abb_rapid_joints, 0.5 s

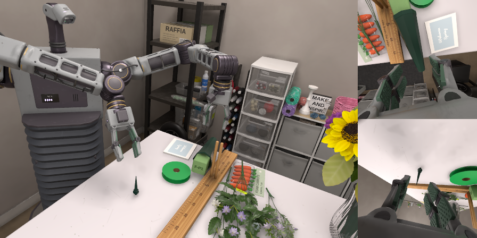R joints 124 -10 -109 91 -106 64 -83, 540 251 116, 72 17 -68, -22 98 0, 45. L joints 33 110 -26 102 108 -95 -33, 408 610 137, 0 1 -100, -58 -81 0, 66. Torso joints 297. Camera 1191 196 581, -85 28 -46, 27 96 9
T_ROB_R: MoveAbsJ [124.4,-9.7,-109.2,90.9,-105.9,64.3,-82.8], vmax, fine, tool0;
T_ROB_R: g_MoveTo 45.4;
T_ROB_L: MoveAbsJ [33.4,110.0,-26.0,101.8,107.6,-95.0,-33.2], vmax, fine, tool0;
T_ROB_L: g_MoveTo 66.2;
Set_torso [296.6];

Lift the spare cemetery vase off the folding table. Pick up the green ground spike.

T_ROB_R: MoveAbsJ [117.7,-13.8,-114.2,81.2,-108.8,59.5,-85.4], vmax, fine, tool0;
T_ROB_R: g_MoveTo 28.6;
T_ROB_L: MoveAbsJ [34.2,110.6,-37.9,106.0,105.3,-83.6,-33.3], vmax, fine, tool0;
